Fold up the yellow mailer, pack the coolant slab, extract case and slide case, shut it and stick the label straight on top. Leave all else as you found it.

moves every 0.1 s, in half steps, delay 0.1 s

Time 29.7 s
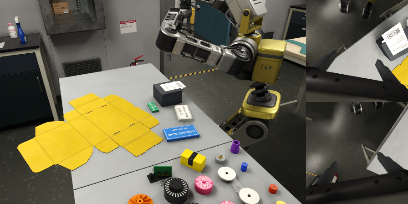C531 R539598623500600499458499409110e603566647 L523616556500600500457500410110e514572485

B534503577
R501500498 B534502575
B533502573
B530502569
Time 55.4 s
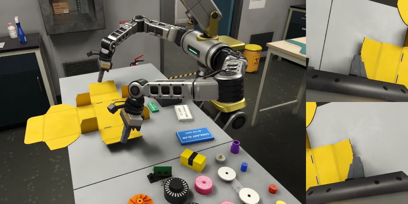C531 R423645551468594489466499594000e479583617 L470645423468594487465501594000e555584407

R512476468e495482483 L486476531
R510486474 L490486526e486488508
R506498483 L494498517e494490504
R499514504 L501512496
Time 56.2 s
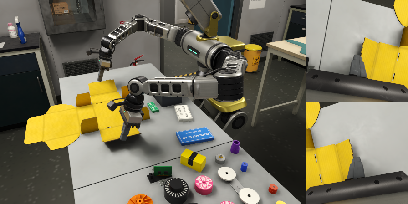C531 R423647552468594488466500594000e480583618 L471647422468594488466500594000e557584406

R499456502 L504458495
R514444462501500496500 L510456521501500496500
R527454425504502489500 L517472542502500494500
R533466410503508486500 L518480551503500492500
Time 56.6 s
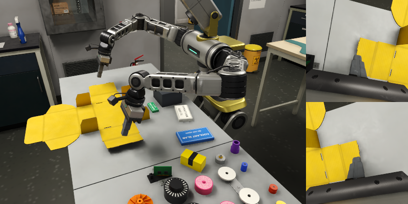C531 R425638547470595489466500594000e479581616 L473639424469594489466500594000e558582406

R535476409501516485500e478470422 L519480552503500492500
R537488411497528486500 L521480552505500493500
R539498412493538485500 L521484552505500493500
R539506412491544484500 L526490552507500494500e496486505
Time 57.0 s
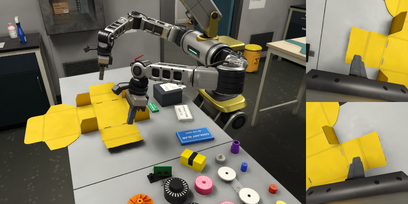C531 R434633524481598492486505599000e473575595 L478635437475596491466499594000e555578408

R537508411491546484500 L530496551509500493500e504488501
R539506410491548484500 L535500549511502493500
R539508412491548484500 L535502549513502494500
R535510417493546485500 L535502549513500494500
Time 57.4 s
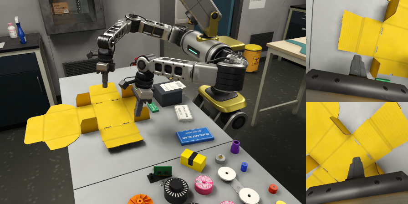C531 R442635504490599491523511597000e471575577 L485634448479598499466494594000e556577408

R531514426493546485540 L537502550513500494500
R524518445493548485540 L537502550513502494500
R519524464495548485540 L535502549513502494500
R515528476496548488535 L535502549513500494500
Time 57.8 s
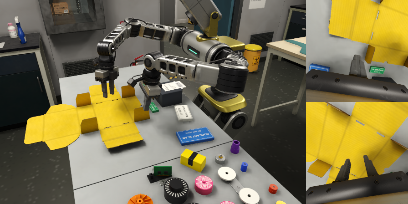C531 R448639492498599489558510581047e472578566 L493634459484598509467486593000e557578408

R512530479496548488500 L535504549513500494500
R511530481497548486500 L529508549510502495500e495496502
R511530481498548487500 L521514548510502497500e487494506
R512530479498548487500 L509522546505500498500
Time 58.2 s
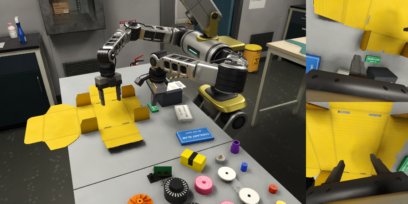C531 R450646487503599486584505554072e472582562 L500636470487598517467480592000e556577408

R511526481496546488500 L500530540503500499500
R508516490496528492500 L497520525
R503506497 L499506508
hold
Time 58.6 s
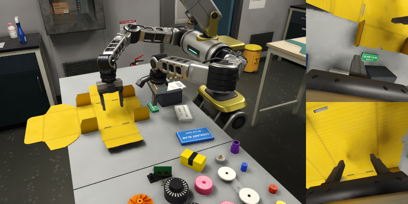C531 R452650484506598483594500534072e472584561 L500640476488598518466479592000e551578410

hold
R498522499 L494518498
R498544499 L493534495
R500552500 L491540495
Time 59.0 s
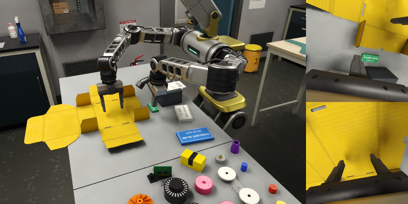C531 R452654484506598483594500535072e471586560 L499644475488598518466479592000e550580410

R499548502 L489536496
R499532502 L482514496
L476492491
L473476488
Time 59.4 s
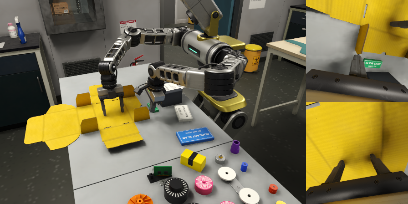C531 R452657484506598483594500535072e471588560 L496647474488598518466479592000e549582410

L470470489
R499532502502500501500 L466472488
L461476484
L457482482
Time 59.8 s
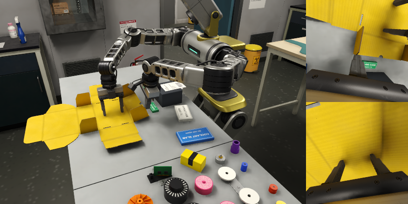C531 R451657484506598483594501534072e471588560 L491641472488598518466479592000e547580411

L455486484
L455492484
L453500483
L456506482
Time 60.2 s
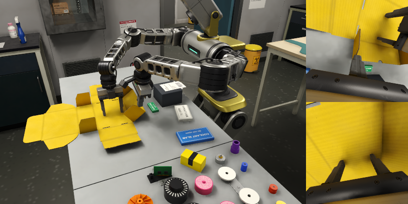C531 R451657484506598483594500533072e471588560 L482637470488598518467479592000e544579413

L456512480e481500512
L458520480
L462526482
L471528485
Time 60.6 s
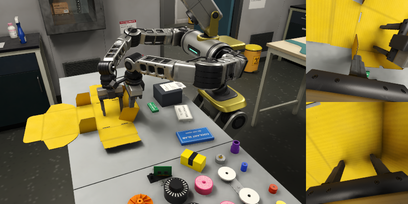C531 R451657484506598483594500533072e471588560 L474637466486597518467478592000e540579416

L477524487
L470500489498500499500
L454476487496498505500
L432470477496496511500
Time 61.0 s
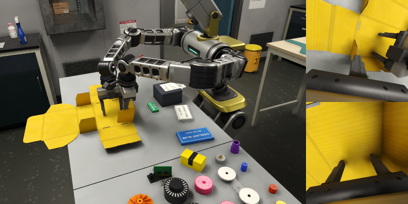C531 R451657484506598483594500533072e471588560 L468636464485597517467479592000e538580417

L414482468494496517500
L405492463492496521500
L403494462492496521500
L404496461492494523500
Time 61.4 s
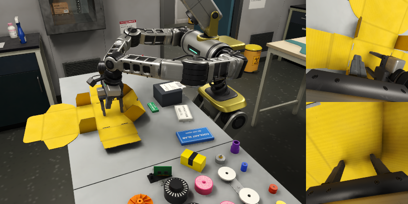C531 R451657484506598483594500533072e471588560 L447632457471595511466479592000e530580424

L403500462491494524500
L405510463491494524500
L411522465491494524500
L426540471491496518500
